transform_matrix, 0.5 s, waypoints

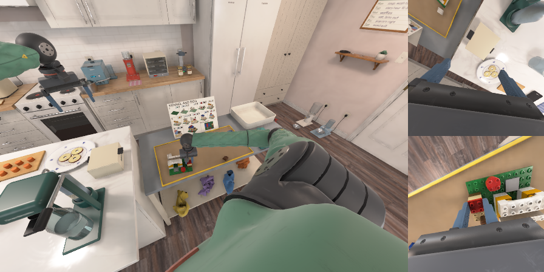R 597 -386 66, 2 2 -100, 52 86 2, 31. L 900 -37 533, 0 0 -100, 0 100 0, 110. Camera 125 -63 845, 52 -51 -69, -70 -71 0
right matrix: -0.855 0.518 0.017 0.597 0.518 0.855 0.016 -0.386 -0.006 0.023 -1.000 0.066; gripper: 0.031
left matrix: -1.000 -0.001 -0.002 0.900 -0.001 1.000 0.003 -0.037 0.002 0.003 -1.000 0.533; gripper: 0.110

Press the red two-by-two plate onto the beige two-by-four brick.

right matrix: -0.855 0.518 0.010 0.598 0.518 0.855 0.011 -0.386 -0.003 0.014 -1.000 0.066; gripper: 0.046
left matrix: -1.000 -0.001 -0.002 0.899 -0.001 1.000 0.003 -0.036 0.002 0.003 -1.000 0.533
